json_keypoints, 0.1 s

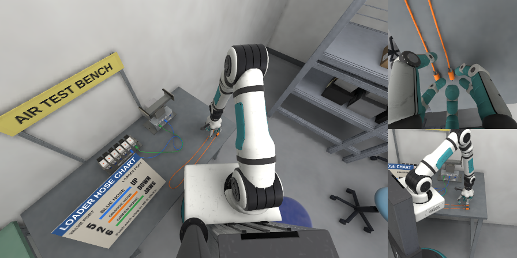R 502 36 888, 0 0 -100, 95 -30 0, 53, tips 0 -60 146, 21 -7 147, 14 19 147, 12 -17 93, -21 -7 147. Base. Camera 9 185 1797, 48 -2 -88, -4 -100 0
{"arm": {"points": [502.4, 36.2, 1007.6, 467.1, 46.5, 887.7, 537.0, 24.7, 887.5], "thumb": [0.0, -59.8, 146.5], "index": [21.3, -7.3, 146.7], "middle": [13.7, 19.2, 147.1], "ring": [11.9, -16.6, 93.4], "little": [-21.3, -6.9, 146.7]}, "base": [0.0, 0.0, 0.000]}

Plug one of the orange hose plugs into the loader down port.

{"arm": {"points": [493.8, 35.6, 991.4, 457.1, 40.1, 871.5, 529.7, 31.6, 871.3], "thumb": [0.0, -59.7, 146.4], "index": [20.6, -6.7, 146.0], "middle": [13.3, 19.2, 147.1], "ring": [12.2, -17.0, 94.0], "little": [-21.3, -6.1, 146.9]}, "base": [-0.1, 0.1, 0.000]}
